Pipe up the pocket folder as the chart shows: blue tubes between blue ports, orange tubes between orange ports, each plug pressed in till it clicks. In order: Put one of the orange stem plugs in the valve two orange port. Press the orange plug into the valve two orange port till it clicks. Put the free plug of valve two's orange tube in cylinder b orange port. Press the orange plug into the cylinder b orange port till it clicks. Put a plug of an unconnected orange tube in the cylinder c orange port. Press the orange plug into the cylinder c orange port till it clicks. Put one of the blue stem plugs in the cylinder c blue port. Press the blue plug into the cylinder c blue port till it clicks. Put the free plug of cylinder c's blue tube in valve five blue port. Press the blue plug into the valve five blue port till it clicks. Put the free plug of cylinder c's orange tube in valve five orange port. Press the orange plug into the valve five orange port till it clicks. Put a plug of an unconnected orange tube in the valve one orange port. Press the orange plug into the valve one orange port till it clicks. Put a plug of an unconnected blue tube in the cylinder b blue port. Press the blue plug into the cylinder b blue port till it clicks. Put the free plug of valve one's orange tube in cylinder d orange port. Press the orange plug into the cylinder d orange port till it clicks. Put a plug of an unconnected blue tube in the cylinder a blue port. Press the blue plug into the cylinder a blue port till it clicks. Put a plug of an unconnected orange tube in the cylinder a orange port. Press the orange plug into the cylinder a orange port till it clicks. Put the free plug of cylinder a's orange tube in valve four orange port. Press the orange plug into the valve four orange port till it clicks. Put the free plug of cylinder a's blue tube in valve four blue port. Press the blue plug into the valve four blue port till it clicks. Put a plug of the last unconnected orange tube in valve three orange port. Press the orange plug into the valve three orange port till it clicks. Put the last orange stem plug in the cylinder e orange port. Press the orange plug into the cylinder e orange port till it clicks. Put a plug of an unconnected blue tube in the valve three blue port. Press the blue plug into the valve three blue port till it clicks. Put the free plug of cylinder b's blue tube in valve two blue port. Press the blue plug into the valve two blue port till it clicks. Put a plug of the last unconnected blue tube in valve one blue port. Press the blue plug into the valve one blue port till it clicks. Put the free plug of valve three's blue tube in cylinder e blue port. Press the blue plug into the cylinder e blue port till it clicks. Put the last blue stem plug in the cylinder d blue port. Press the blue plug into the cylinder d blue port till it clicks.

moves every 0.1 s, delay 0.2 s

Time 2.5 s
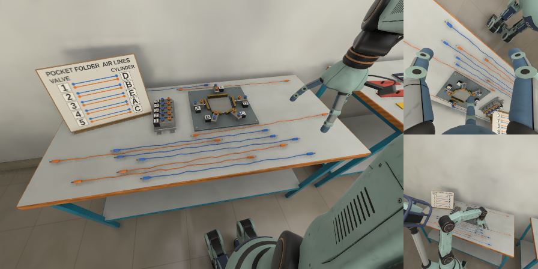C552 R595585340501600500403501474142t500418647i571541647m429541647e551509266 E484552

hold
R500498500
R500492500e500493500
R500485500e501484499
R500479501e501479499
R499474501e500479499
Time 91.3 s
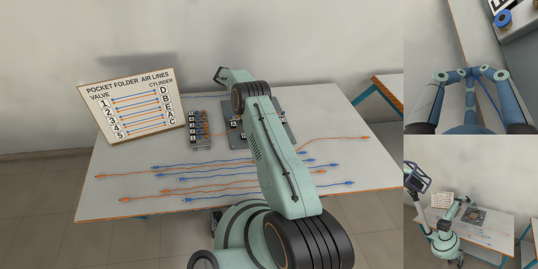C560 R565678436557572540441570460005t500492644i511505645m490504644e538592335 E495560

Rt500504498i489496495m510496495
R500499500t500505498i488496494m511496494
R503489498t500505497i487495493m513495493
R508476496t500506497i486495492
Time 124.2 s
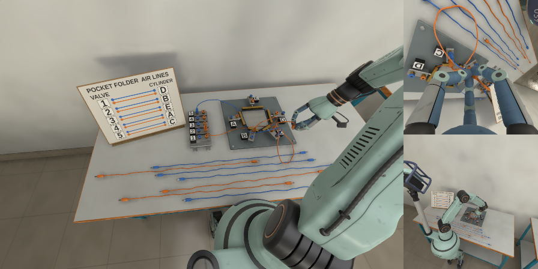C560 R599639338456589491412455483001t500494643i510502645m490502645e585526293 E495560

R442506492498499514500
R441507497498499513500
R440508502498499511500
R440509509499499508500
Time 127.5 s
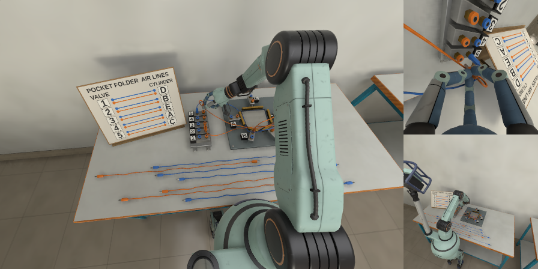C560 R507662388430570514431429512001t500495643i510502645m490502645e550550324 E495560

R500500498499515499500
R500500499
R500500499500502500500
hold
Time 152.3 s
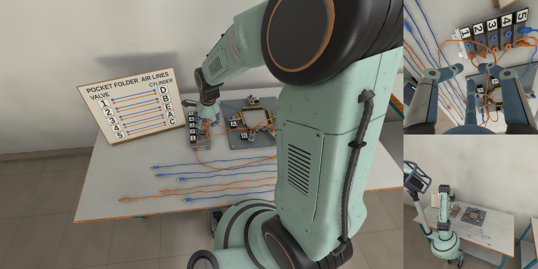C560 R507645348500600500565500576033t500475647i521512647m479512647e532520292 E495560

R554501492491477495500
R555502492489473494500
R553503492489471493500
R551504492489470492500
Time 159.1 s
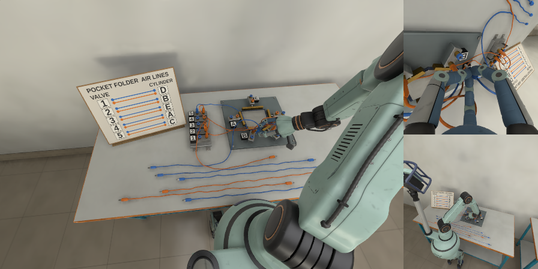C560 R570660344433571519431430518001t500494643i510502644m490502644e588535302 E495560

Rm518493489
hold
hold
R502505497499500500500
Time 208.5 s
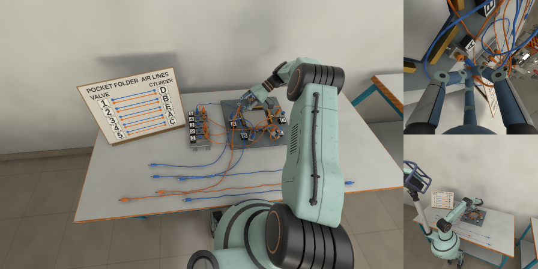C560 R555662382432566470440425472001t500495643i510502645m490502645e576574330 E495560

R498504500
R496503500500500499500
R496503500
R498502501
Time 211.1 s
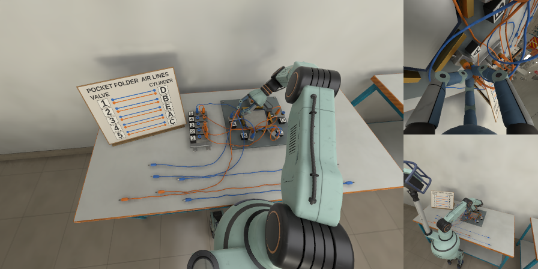C560 R556669381432567471439426472001t500496642i510503645m490503645e576578331 E495560

hold
hold
R499495499
R499487499
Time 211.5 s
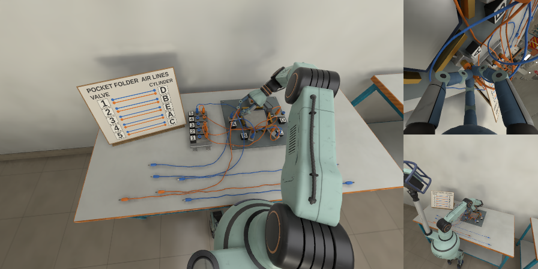C560 R556669381432567471439426472000t500496642i510504645m490504645e576578331 E495560

R500485500i481493488
R501488500i481494488
R500495500
hold
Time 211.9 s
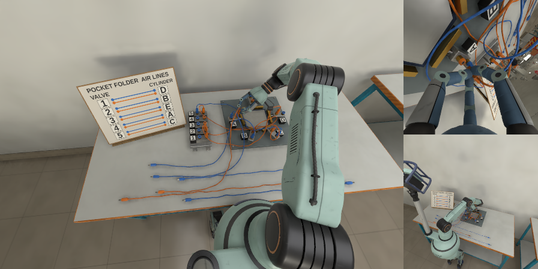C560 R555664381432567471439426472001t500495642i510502645m490502645e576574330 E495560

hold
hold
R503503499499500500500
R506506499498500500500
R503506500i481494488
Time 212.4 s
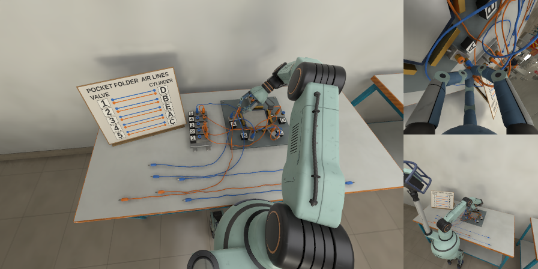C560 R555663381432567470439426472001t500495642i510502645m490502645e576574330 E495560

R498504501m519494488
R496503500
R496503500
R499502501
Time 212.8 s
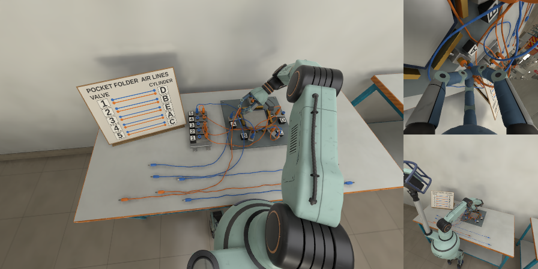C560 R556666381432567469439425473001t500495642i510502645m490502645e576576330 E495560

R501501501
R502501500i481495488
R502501498
R500501498
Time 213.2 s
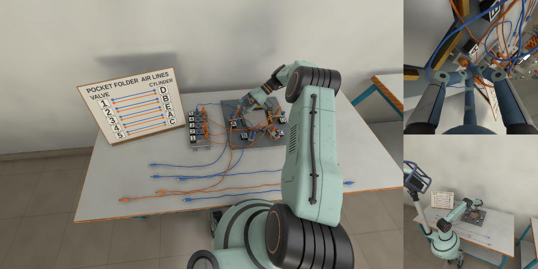C560 R556666381432567469439425473001t500495642i510502645m490502645e576577331 E495560

R498500499
R499501500
R500501501
Ri480495488
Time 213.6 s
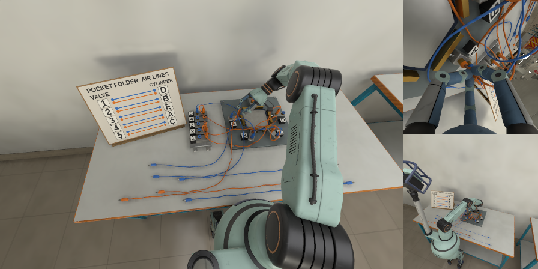C560 R556667380432567469439425473000t500496642i510502645m490503645e576577331 E495560

hold
hold
R500502500
R500504500
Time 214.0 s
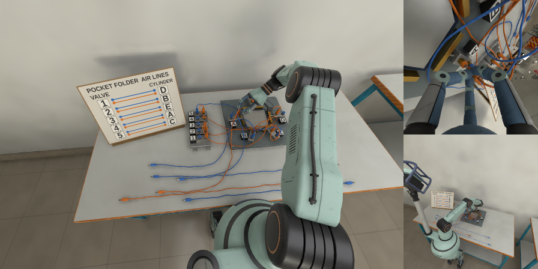C560 R556667381432567469439426473000t500496642i510502645m490503645e576577331 E495560

R500505500i480495488
R500505500
R500504500
Rm520492488
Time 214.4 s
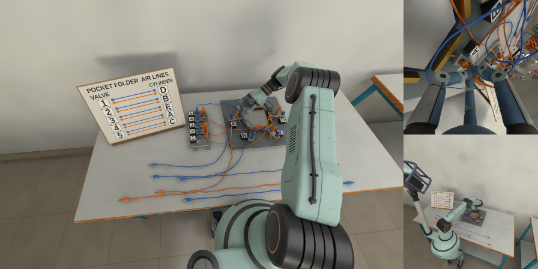C560 R556668381432567469439425473000t500496642i510503645m490503645e576578331 E495560

hold
Rm519492488
R500502500t500508495i479490485m523489484
R500504500t500514491i472486478m529486477
R500505500500500499500t500511493i478489484m523489484
R500503500501500497500t500503498i492496495m508496495
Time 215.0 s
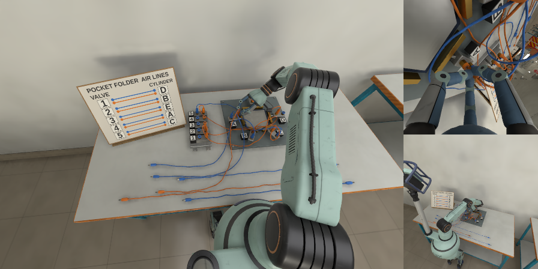C560 R556668381432567469439425473000t500497642i510503645m490503645e576578331 E495560

R499501500503500493500t500497501i501500500m499500500
R497496499508500484500t500495501i503501500m497501500
R496490497513500474500t500495500i504502500m496502500
R494485495515500467500t500495501i503503500
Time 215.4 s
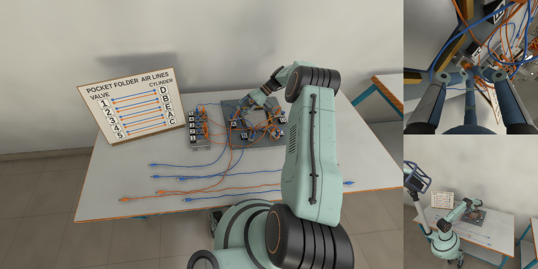C560 R556669381435570471436429472001t500497642i510504645m490504645e575576331 E495560

R492485495516500464500t500497501i500502500m499502500
R492487496515500466500t500499501
R492490497513500472500t500498504i497501501m503501501
R495495499508499484500m503500501
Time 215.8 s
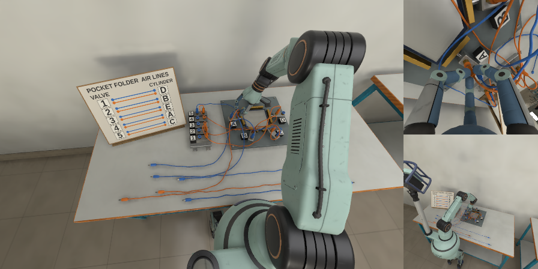C560 R554665380473596488412471462010t500491643i514506645m486505645e561548322 E495560

R498498500t500500503i497500501
R501500500500500499500t500504500i497498500m504498500
Rt500505500i496498500m504498500
Rt500505500i496497500m504498500
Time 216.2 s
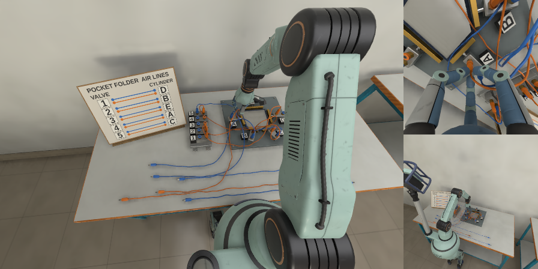C560 R553662380499600500409499459009t500489647i511507646m488506647e552539316 E495560

Rt500504500i496498500m505498500
Rt500505500i496497500m505497500
Rt500506499i495497499m506497499
Rt500503499i494496499m502499499
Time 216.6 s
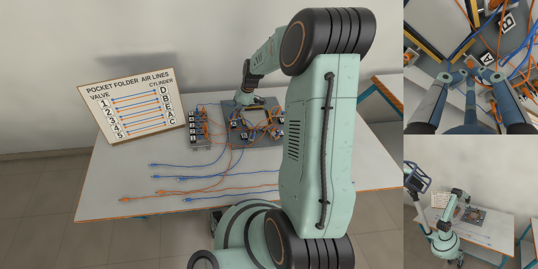C560 R553662380500600500409500459002t500493647i508505647m491505647e551539316 E495560

Rt500502498i493496499
Rt500505498i496497498m505497498
Rt500515492i485491489m518490489
Rt500524485i475485478m529484478
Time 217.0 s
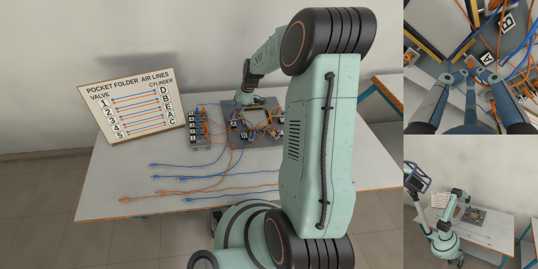C560 R553662380500600500409500459000t500493648i506504648m491505648e551539316 E495560

R500502500t500530479i468480469m536479469
R500506501
R501510501m535479469
R501512500i470480470
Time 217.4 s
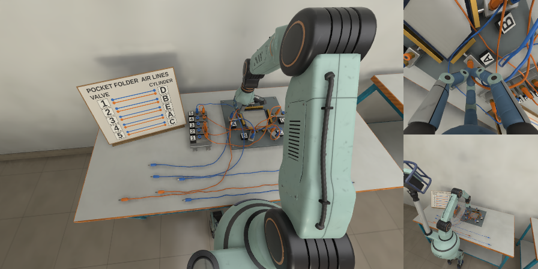C560 R553662380500600500409500459000t500495648i504504647m491506648e551539316 E495560

R501513500
R500510500t500528480
Rt500526482i472482474m533480473
Rt500522486i477484480m528483479
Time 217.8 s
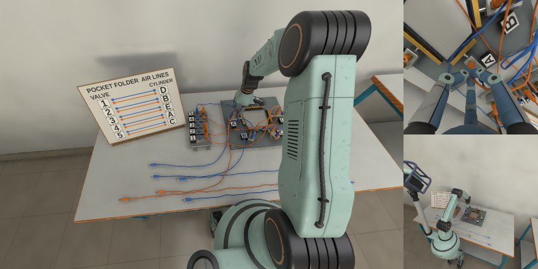C560 R553664380499600500409500459000t500496647i504505647m491506648e552541318 E495560

Rt500518489i481487485m524485484
Rt500516491i484488488m521487487
R500503500t500508494i491493492m514491491
R500498499t500493498i506501498m499500497
R500494500t500483499i516507499m489506498
R500489500t500481499i517509500m487508499
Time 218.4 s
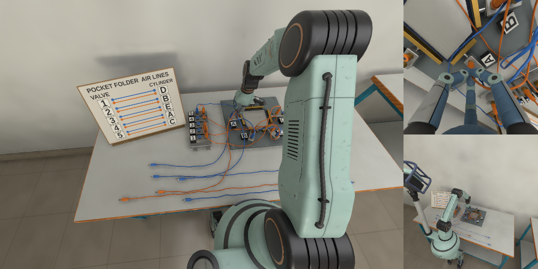C560 R553663380499600500409500459000t500494647i505504647m491505648e552540317 E495560

R500479500i514508501m488508500
R500473499t500494500i507504501m494504501
R500469500t500499501i502501501m498501501
R500469500
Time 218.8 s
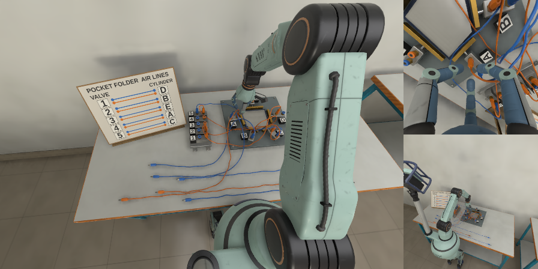C560 R553657380500600500409500459032t500475646i521512646m479512646e552537315 E495560

R500481500i499500500
hold
hold
hold
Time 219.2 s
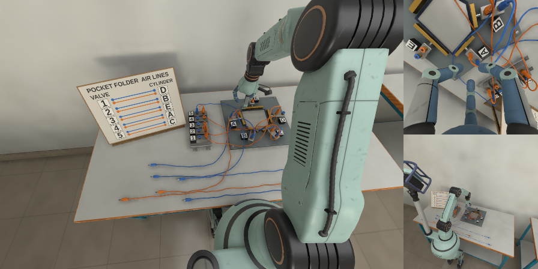C560 R553646380500600500409500459034t500475647i522512647m479513647e551532310 E495560

hold
B500496500
B499490500
R502500500 B499482501
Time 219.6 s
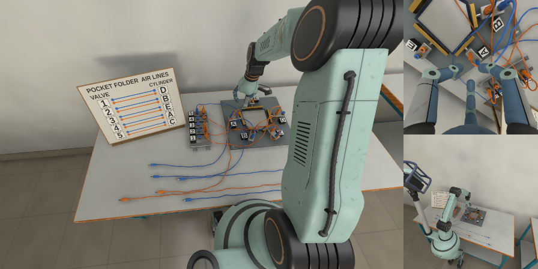C560 R553646380500600500409500459033t500475647i521513647m479513647e552532310 E495560

B499476501
B499471501
B498469501
B498467501
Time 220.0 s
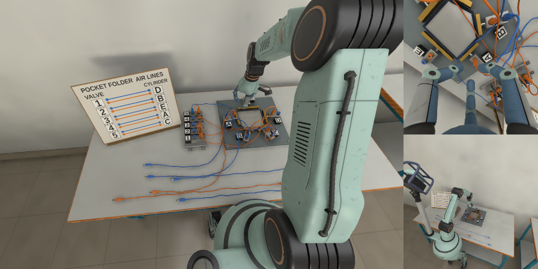C560 R553646380500600500409500459033t500475647i521513647m479513647e550532310 E495560

B499469501
B499471501
B499475501
B499481500
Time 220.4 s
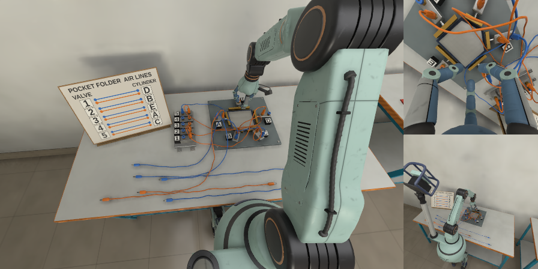C560 R553646380499600500409499459033t500475647i521513647m479513647e550532310 E495560

B499488500
hold
hold
hold
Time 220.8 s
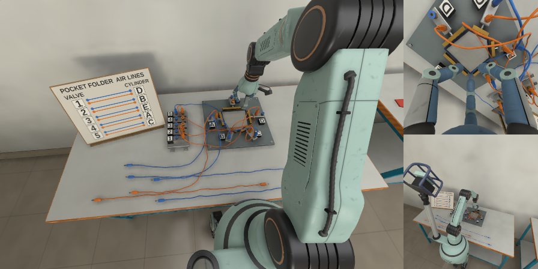C560 R553646380499600500409499459033t500475647i521513647m479513647e551532310 E495560

hold
hold
R492492492500506503500
R481485483499513507500
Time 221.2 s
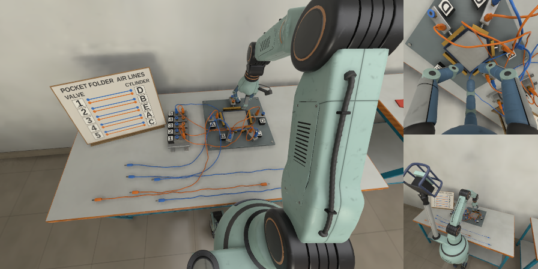C560 R553646380500600500409500459033t500475647i521513647m479513647e552532310 E495560

R470487474497520511500
R464494468494525514500
R462498466491528514500
R463499467489528514500
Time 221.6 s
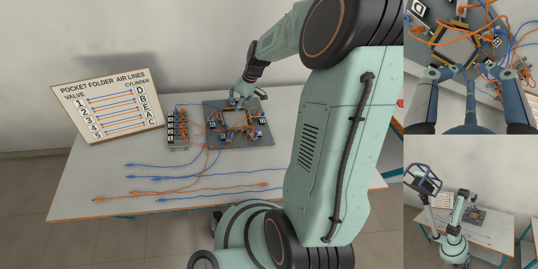C560 R543642372487599499403487482033t500475647i521513647m479512647e551527304 E495560

R464500469487529514500
R465501470486529513500
R468501472486528512500
R468502472484528511500
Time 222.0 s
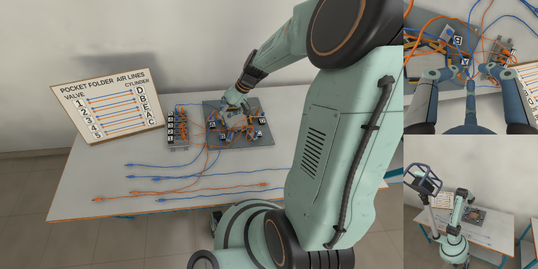C560 R526641358466594494409469527033t500475647i521513647m479512647e549522299 E495560

R469502472483527511500
R470501473483527510500
R470501474482527509500
R470502474481526508500
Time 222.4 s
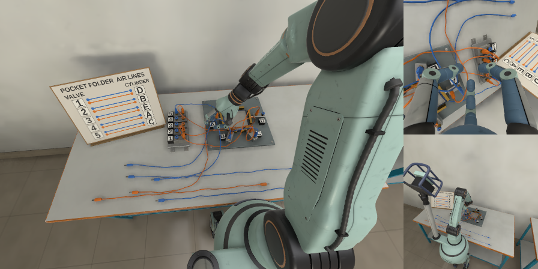C560 R511642345448585492435467569033t500475647i521513647m479512647e548520296 E495560

R469503473479526508500
R469502473479525507500
R469502473479524506500
R468502472478524505500
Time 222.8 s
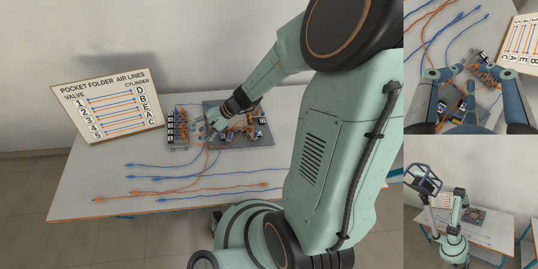C560 R497642334435576492472486595033t500475647i521513647m479512647e545520295 E495560

R467502470477524504500
R466502470477524504500
R465504469476523503500
R463507468475522502500
